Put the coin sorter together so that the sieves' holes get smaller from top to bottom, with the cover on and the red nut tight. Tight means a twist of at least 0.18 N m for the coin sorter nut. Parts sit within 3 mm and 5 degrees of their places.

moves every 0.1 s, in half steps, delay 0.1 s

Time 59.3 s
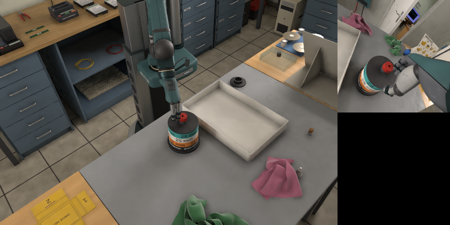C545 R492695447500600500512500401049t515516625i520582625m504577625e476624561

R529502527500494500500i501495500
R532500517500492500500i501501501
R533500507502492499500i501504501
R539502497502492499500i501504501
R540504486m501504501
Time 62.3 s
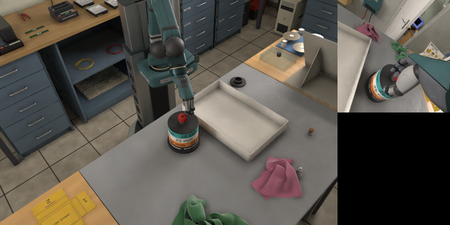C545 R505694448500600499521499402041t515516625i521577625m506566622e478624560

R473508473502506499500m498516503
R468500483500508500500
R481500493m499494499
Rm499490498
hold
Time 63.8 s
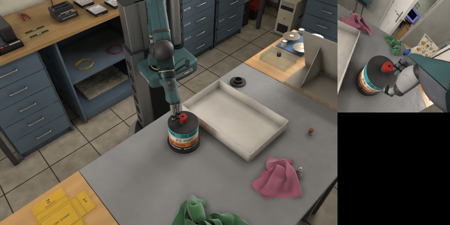C545 R492696447500600499511499401048t515516625i520580625m504577625e476624562

R526502525500492500500
R535500519500492500500i502501501
R535500506502492499500i501503501
R537502497502492499500i501504501
R540504486502492499500i500503500m501505502
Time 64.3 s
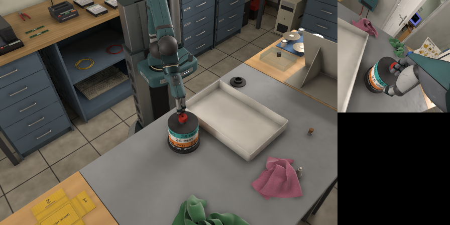C545 R498695453500600499517499401043t515516625i521574625m503573624e476623566

R535506477502494499500i500503500m501509503
R525508472m501512504
R515510466m500516504
R500510466502502499500m500519504
R486512467502504499500m499521504
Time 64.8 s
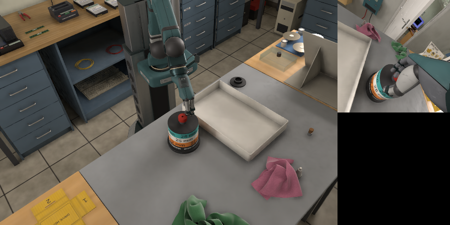C545 R505694448500600499521499402041t515516625i521577626m506566622e478624560

R472508475500506500500m499514502
R468500485500506500500m498504500
R481498491500504500500m499494499
Rm499490499
Rm500491499
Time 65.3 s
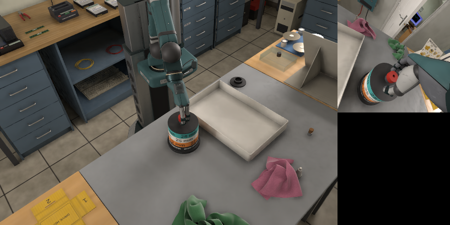C545 R500696442500600500517500401052t515516625i522578626m504586626e478626556

Ri499498500
R496500501
R484500503500504500500
R472500504500506500500
R467500510500506500500i499496499
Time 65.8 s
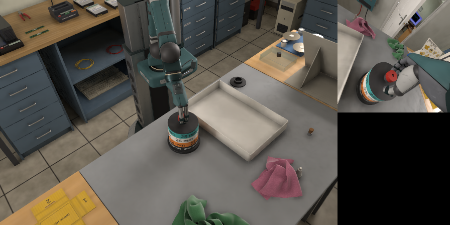C545 R499696442500600500516500401048t515516625i521580626m504578626e477625556

R470500517500506500500i499494499
R481500527i500492499
R493500531
R506500534502498499500i501491499
R516500533501496502500
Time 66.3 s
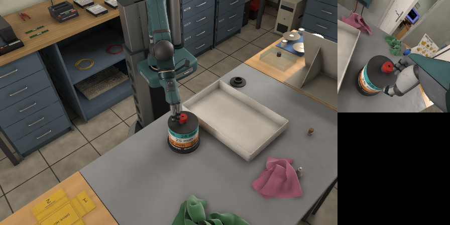C545 R493696447500600499511499401048t515516625i520580625m504578625e476624561

R527500527501492502500i502496500
R535500519500492500500i502501501
R535502506500492500500i501504501
R537502497502492499500i500504500
R540504486502492499500m501505501
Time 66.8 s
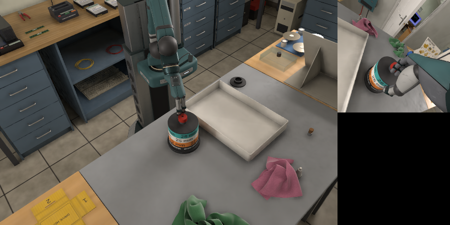C545 R498696453500600499517499401043t515516625i522574625m503573624e476623566

R535506477m501509502
R524508470502496499500m501512503
R515510466m501516504
R500510466502502499500m500519505
R486510469502504499500m499521505
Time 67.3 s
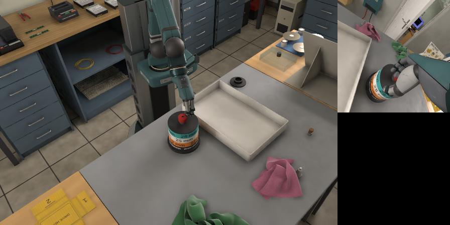C545 R505695448500600499521499402041t515516625i521577625m506566622e478624560

R473508473502506499500m499515502
R468502483500508500500m498504500
Rm499494499
R493500498m499490499
Rm500491499
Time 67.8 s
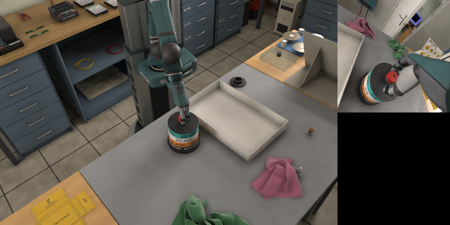C545 R500696442500600500516500401052t515516625i521578625m504586626e478626556

Ri500499501
R500500500
R513500494500498500500
R525500494500496500500i499498500m500498500
R533500511500494500500
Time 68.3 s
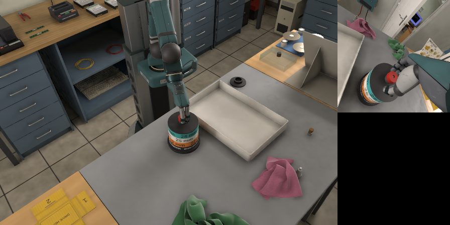C545 R501696442500600500517500401047t515516625i521578626m504578626e478626555

R529500527500492500500i500500499
R511498522500496500500
R489500505500502500500
R478502490502506499500
R472500483502506499500m499499499
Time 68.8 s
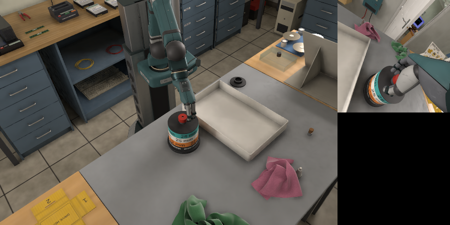C545 R505696445500600499521499402047t515516625i521577625m505579626e478625557

R464500486500508500500m499497499
R460500493500508500500m499496499
R463500503500508500500m499496499
R464500507500506500500
R468500503500506500500i499495500m500499500
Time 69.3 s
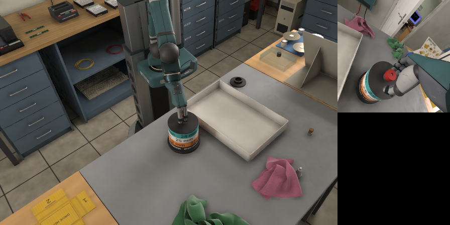C545 R498696442500600500514500401049t515516625i522581625m504577625e477625556

R478500496i499493500m500501500
R502500485500500500500i499494500
R523500479500496500500i500499500
R533502484500492500500i500501500
R534504494500492500500
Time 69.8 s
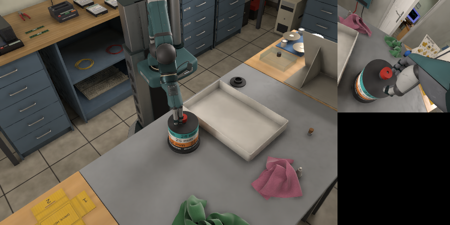C545 R496696440500600500513500401045t515516625i521575625m504577625e477626554

R521502500
Ri500501500
R502500501
hold
hold
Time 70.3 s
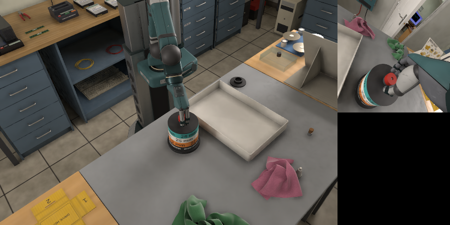C545 R500697439500600500516500401046t515516625i521577625m504577625e478626553

hold
R505498503500498500500
R512496507
R521498513500496500500
R524500516500494500500
R508500514500498500500
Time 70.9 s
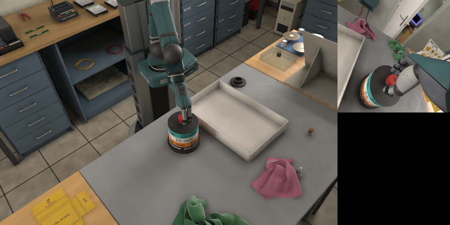C545 R503696441500600500518500402047t515516625i521577625m504577625e478626554

R488498510500502500500
R477500501500504500500
R474500495500506500500m501498500
R472500496500506500500m501496500
R472500498500506500500
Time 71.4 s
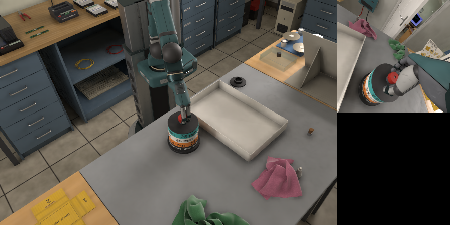C545 R501696442500600500517500401048t515516625i521578625m504580625e478625556

R475500493m500498500
R483500486500504500500i500496500m499500500
R500500487500500500500
R518500490500496500500i500499500m500501500
R522502496500496500500
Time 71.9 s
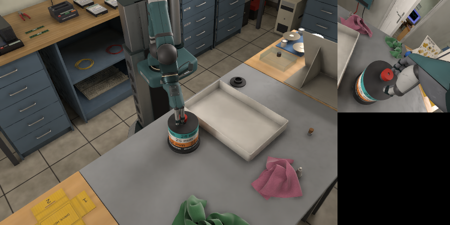C545 R496696440500600500514500401046t515516625i521577625m504577625e477626554

R516504499500496500500i500501500
R510502499
hold
hold
hold
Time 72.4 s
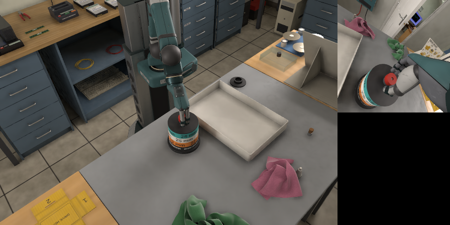C545 R500697439500600500516500401047t515516625i521577625m504577625e478626553

R501500502497484511500t500503500i500499500m500499500
R501500502495466525500t500507499i500496500m500498500
R502500501489454533500t500503500i500498500m500499500
R505500503484448536500t500507499i500495500m500497500
R504500507483454532500t500499500i500499500m500498500
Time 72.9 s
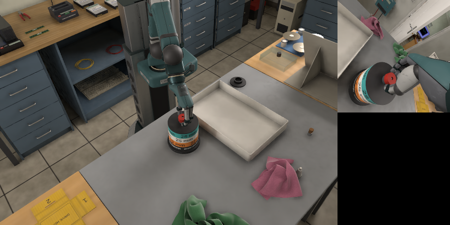C545 R500697439482598491543499410040t515520624i521575625m504576625e478626553

R504502505485464526500
R502502501492480515500
Ri500501500
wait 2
Rt500505500i500495500m500495500
hold
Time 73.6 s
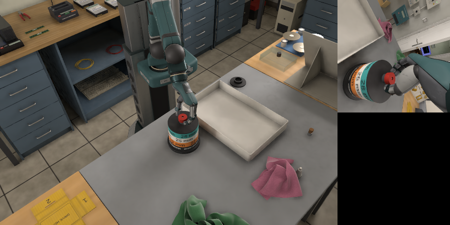C545 R500697440470593477561500421040t515520624i521574625m504574625e478625556

Ri500495500m500495500
Rt500504500i500495500m500495500
Rt500499500i500495500m500495500
Ri500500499m500495500
Rt500501500i500498500m499500500
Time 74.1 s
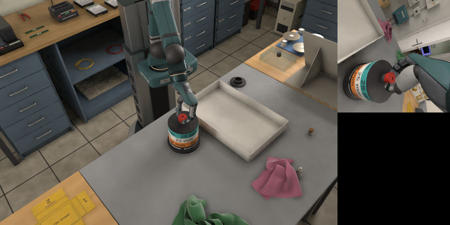C545 R500697439470593477561500421029t515523624i521568626m504567625e478625556

R499500502t501508499i500495499m500499499
Rt501514497i500490498m500497498
Rm500495498
R499500498503508495500i499489497
R499498496510520484500
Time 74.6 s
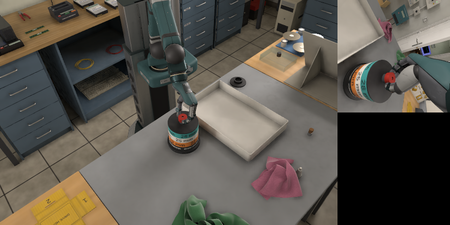C545 R500697440471593478561500421027t515525624i522568626m504566625e478625556

R497498497515536474500
R493498496517548466500
R491500497515560460500
R491500497511568453500t503514497i500489497
R491500498506568452500t503512498i500491498
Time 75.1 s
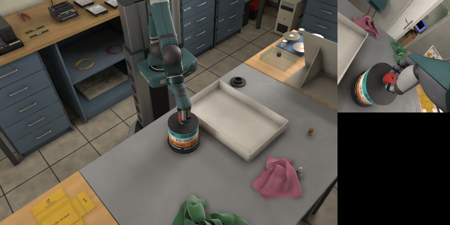C545 R500697439496600498522499402026t514525624i521567625m504565624e478626553

R492502500501564454500t504513498i499490498
R492502502496554459500t504515497i499489497
R495502504494542466500t505517496i499489497
R497502503493528477500t505518495i499488496
R498502501
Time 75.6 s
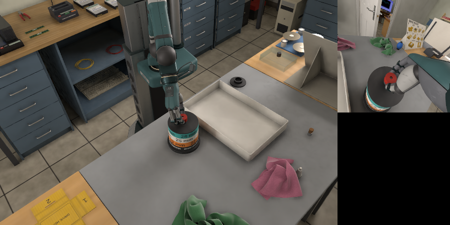C545 R499697440532594491471500404026t513525624i521567626m504564624e477625557

R500502500499502498500i499487496
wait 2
Rt502509498i500493498m500498500
Rt499500500i499500500m500499500
Rt500498500i500502500m500502500
Rt500496500i500504500m500505500
Rt501494500i500507500m500509501
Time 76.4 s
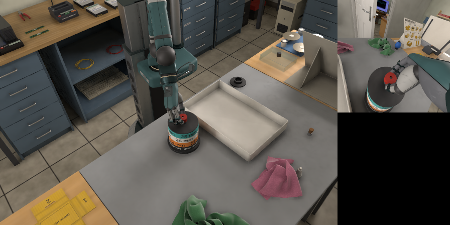C545 R499697440534594489469500405029t513523624i521569626m503566624e476625558

Rt502495500m501509501
Rt502498500i500503500m501505501
hold
R501498498500490508500
R503496497505472524500
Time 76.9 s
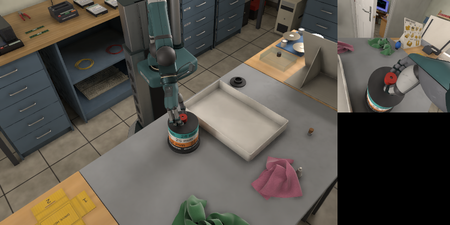C545 R499697440533594489470500405041t515519624i521575626m504574625e476625558

R507496496506452540500
R510496497503432551500
R511498501496422557500
R511500503488418558500
R510502505483426553500
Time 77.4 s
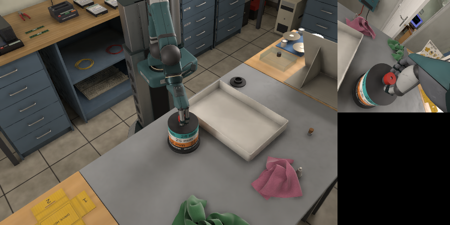C545 R499697439492600497527499404041t515519624i521575626m504574625e478626553

R509502508479442542500
R506502505485462527500
R502500501493484512500
hold
hold
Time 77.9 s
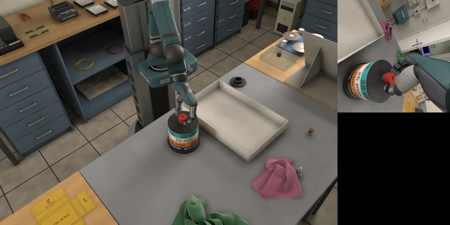C545 R500697439470593477561500421041t515519624i521575626m504574625e478625556

Rt500506500i500494500m500495500
R500500500500500500500
Ri500493500m500495500
Rt500504500i500493500m500495500
Rt500499500i500498499m500495500
Rm500494500
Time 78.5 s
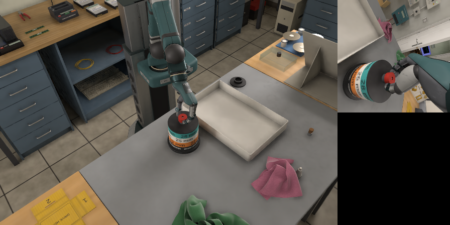C545 R500697440470593477561500421030t515523624i521569626m504568626e478625556

Rm500494500
Rt500505499i500494499m500499499
Rt501512498i499490498m500498498
Rt501518496i499486497m500496497
R501500502501502498500m500494498
R499498498507514489500
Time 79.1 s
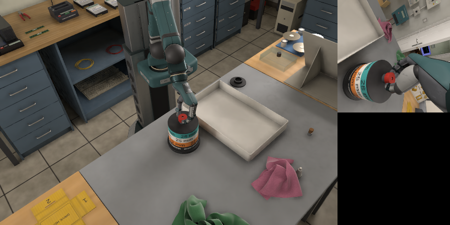C545 R500697439470593477561500421027t515524624i521568625m504565625e478625556

R497498497513528479500t502516496
R494498495516542470500t503517496
R493498496518554461500
R491500497514564456500t504514497i499489497m500496499
R489500499508568452500t505516496i499488496m500496498
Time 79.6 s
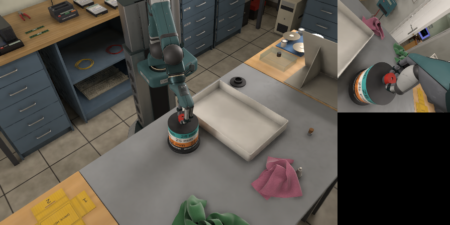C545 R500697439488599495534500406026t512524624i521567626m504564625e478626553

R490502501503566453500t506517496
R490502503499560454500
R490504503495548462500t508517496
R492504502493536471500
R496502501495520485500
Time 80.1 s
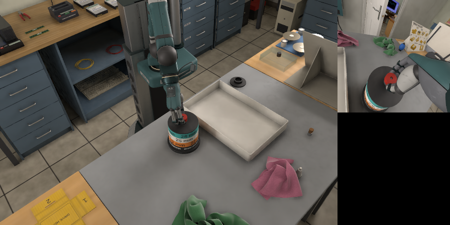C545 R499697439528596493477500403026t511525624i521566625m504565625e477625557

R498502501498506494500
hold
hold
Rt505508499i500494499m500497500
Rt499500500i500499500m500499500
Rt500498500i500502500m500502500
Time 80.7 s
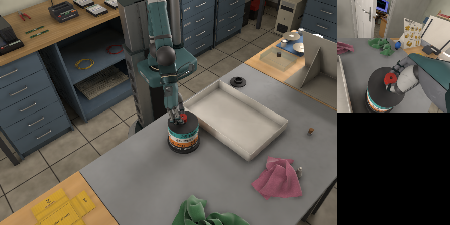C545 R499697440534593489469500405026t511525624i521567626m503565625e476625558

Rt500496500i500504500m500504500
Rt502494500i500507500m500508500
Rt503495500m501508500
Rt503498500m501505500
hold
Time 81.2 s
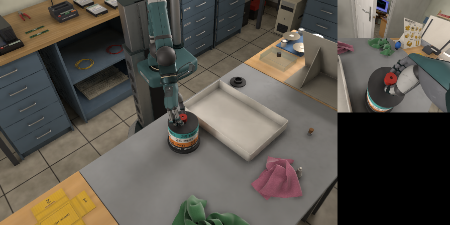C545 R499697439534593489469500405041t513518624i522574626m504574625e476625558

R502498499503490510500t502501500
R503496497505472524500
R507496496506452540500
R510498497503432551500
R513498500496420557500
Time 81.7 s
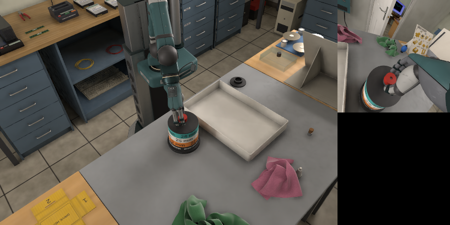C545 R499697439514599498496499400040t515519624i522574626m504574625e477626555

R511500503488418558500
R510502505483426553500
R509502508479442542500
R504500505483462528500
hold
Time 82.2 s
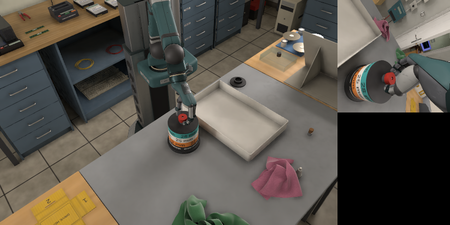C545 R500697440472594479558500419040t515519624i522574626m504574625e478626555

R502502499
R502502499500500500500
hold
hold
Rt500505500i500494499m500495500
hold
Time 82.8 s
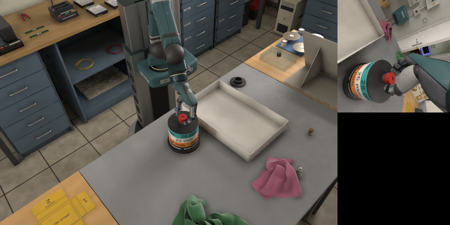C545 R500697439470593477561500421040t515519624i522574626m504574625e478625556

Ri500495500
Rt500504500i500497500m500495500
Rt500499500i500502500
Rm500495500
Rm500495500
